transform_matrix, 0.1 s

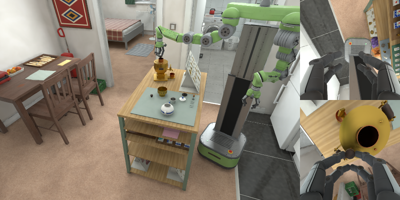R 138 -821 1098, 0 1 -100, 100 -8 0, 20, tips 19 -17 146, 18 18 146, -18 6 143, -18 -6 143. L 237 133 935, 0 0 -100, 0 -100 0, 40, tips 18 28 146, 18 -28 146, -18 -28 146, -18 28 146. Base. Camera 1587 211 1794, -63 -51 -58, -62 78 -2
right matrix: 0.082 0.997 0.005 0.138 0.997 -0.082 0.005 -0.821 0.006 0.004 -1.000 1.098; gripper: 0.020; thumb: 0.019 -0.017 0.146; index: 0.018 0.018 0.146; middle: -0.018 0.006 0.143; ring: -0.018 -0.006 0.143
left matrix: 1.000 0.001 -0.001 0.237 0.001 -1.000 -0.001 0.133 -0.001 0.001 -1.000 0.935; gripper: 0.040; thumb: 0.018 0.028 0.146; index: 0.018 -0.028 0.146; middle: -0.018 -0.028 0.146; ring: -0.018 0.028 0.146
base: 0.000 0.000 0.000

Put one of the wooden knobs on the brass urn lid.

right matrix: 0.078 0.997 0.006 0.139 0.997 -0.078 0.002 -0.821 0.002 0.006 -1.000 1.097; gripper: 0.005; thumb: 0.019 -0.007 0.142; index: 0.018 0.002 0.140; middle: -0.018 0.000 0.140; ring: -0.018 0.000 0.140
left matrix: 1.000 0.000 -0.001 0.237 0.000 -1.000 0.000 0.133 -0.001 0.000 -1.000 0.935; index: 0.018 -0.027 0.146; middle: -0.018 -0.027 0.146; ring: -0.018 0.027 0.146
